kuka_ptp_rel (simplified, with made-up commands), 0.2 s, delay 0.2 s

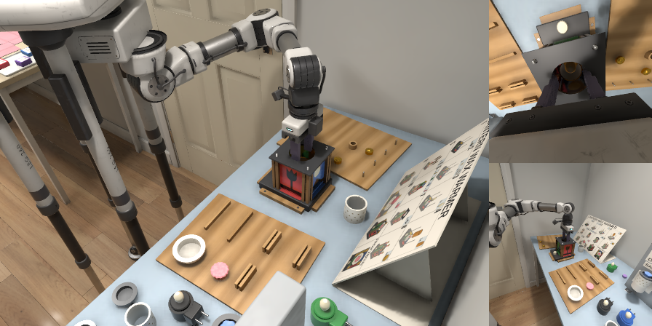R joints -41 96 81 117 80 95 134, 647 -131 133, 0 -1 -100, 51 86 0, 48. Torso joints 592. Base. Camera 647 -860 754, -15 73 -66, 99 13 -8

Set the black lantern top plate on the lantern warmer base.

PTP_REL {A1 -0.01, A2 -0.07, A3 0.00, A4 -0.05, A5 -0.02, A6 -0.02, A7 0.04}
GRIP(38.0)
